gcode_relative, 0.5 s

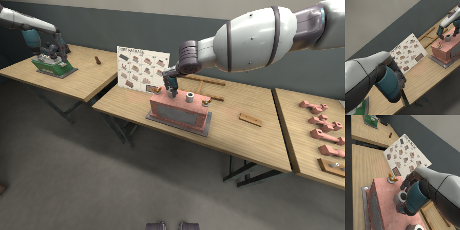R 713 6 207, 2 0 -100, 91 42 2, 48, tips 21 23 153, 30 92 154, 6 91 155. L 702 467 385, 0 -1 -100, -87 50 0, 0, tips 30 -54 100, 26 -60 154, 8 -55 93. Base. Head 0 51. Camera 209 0 614, 63 0 -78, 0 -100 0

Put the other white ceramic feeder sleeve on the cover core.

T1 G91 G1 X-1.3 Y-68.2 Z59.6 A0.0 B-0.2 C0.8 S51.9
T1 M100 (thumb) 0.0 1.3 -0.8
